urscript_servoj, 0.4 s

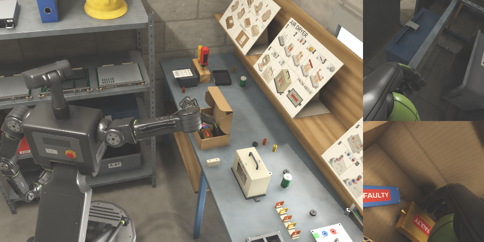R joints -15 109 -9 106 59 -74 90, 357 -597 884, -22 -15 -96, 42 -91 4, 62, tips 15 8 125, 21 85 126, 4 84 126, -13 84 122, -27 85 110. L joints -3 31 -84 39 -108 -78 148, 227 289 463, 73 6 -68, -61 50 -62, 65, tips 15 -7 124, 21 -87 125, 4 -87 125, -13 -87 122, -27 -89 109. Torso joints 354. Base. Camera -936 -611 2121, 74 9 -67, 16 -99 4
servoj([-0.2573, 1.8984, -0.1529, 1.8439, 1.0298, -1.2992, 1.5778]) # right
rq_move(91) # right
set_thumb([0.015, 0.008, 0.125]) # right
set_index([0.021, 0.085, 0.126]) # right
set_middle([0.004, 0.084, 0.126]) # right
set_ring([-0.013, 0.084, 0.122]) # right
set_little([-0.027, 0.085, 0.110]) # right
servoj([-0.0577, 0.5378, -1.4728, 0.6832, -1.8886, -1.3609, 2.5797]) # left
rq_move(82) # left
set_thumb([0.015, -0.007, 0.124]) # left
set_index([0.021, -0.087, 0.125]) # left
set_middle([0.004, -0.087, 0.125]) # left
set_ring([-0.013, -0.087, 0.122]) # left
set_little([-0.027, -0.089, 0.109]) # left
set_torso([0.354])
set_base([0.000, 0.000, 0.0000])

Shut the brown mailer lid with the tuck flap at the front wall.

servoj([-0.1513, 1.9386, -0.1928, 1.8538, 1.0916, -1.3250, 1.5245]) # right
rq_move(95) # right
set_thumb([0.015, 0.009, 0.125]) # right
set_middle([0.004, 0.085, 0.126]) # right
set_ring([-0.012, 0.084, 0.122]) # right
set_little([-0.028, 0.087, 0.109]) # right
rq_move(81) # left
set_thumb([0.015, -0.006, 0.124]) # left
set_index([0.021, -0.086, 0.125]) # left
set_middle([0.004, -0.086, 0.125]) # left
